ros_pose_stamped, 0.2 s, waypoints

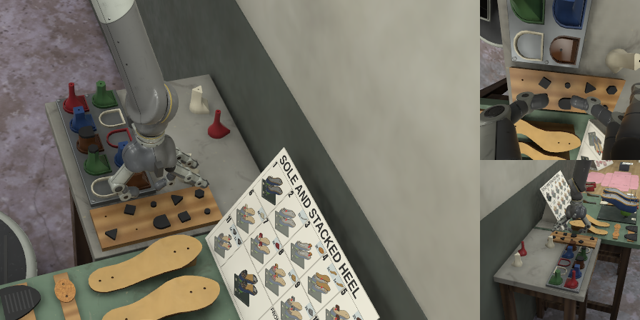R 574 -245 76, 0 0 -100, 97 24 0, 36, tips 0 -31 158, 30 125 157, 0 28 160, -30 124 157. Base. Camera 401 -1342 1437, 22 64 -74, 97 -20 12
pose: {position: {x: 0.5744, y: -0.2452, z: 0.0755}, orientation: {x: -0.616, y: -0.787, z: 0.000, w: 0.002}}
gripper: {position: 0.0357}
thumb: {thumb_x: 0.0000, thumb_y: -0.0312, thumb_z: 0.1575}
index: {index_x: 0.0303, index_y: 0.1247, index_z: 0.1568}
middle: {middle_x: 0.0000, middle_y: 0.0278, middle_z: 0.1595}
ring: {ring_x: -0.0303, ring_y: 0.1243, ring_z: 0.1574}
base: {forward: 0.0000, left: 0.0000, turn_left: 0.000}

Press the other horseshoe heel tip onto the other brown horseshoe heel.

pose: {position: {x: 0.5934, y: -0.2773, z: 0.0601}, orientation: {x: -0.609, y: -0.793, z: -0.001, w: -0.003}}
thumb: {thumb_x: 0.0000, thumb_y: -0.0305, thumb_z: 0.1573}
index: {index_x: 0.0303, index_y: 0.1240, index_z: 0.1567}
middle: {middle_x: 0.0000, middle_y: 0.0278, middle_z: 0.1593}
ring: {ring_x: -0.0303, ring_y: 0.1240, ring_z: 0.1577}
